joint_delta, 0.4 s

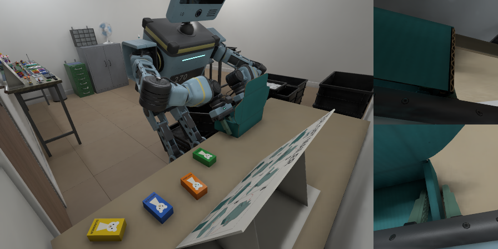R joints 113 30 -106 125 -141 84 -78, 483 -94 23, 58 1 -81, 1 -100 0, 24. L joints 86 37 -79 130 -152 97 -96, 464 124 22, 58 0 -81, 0 100 0, 9. Torso joints 376. Base. Camera 869 -717 478, -64 58 -50, 69 72 -5

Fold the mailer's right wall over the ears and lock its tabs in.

R487498491490482492503500 L497503499498495489499492
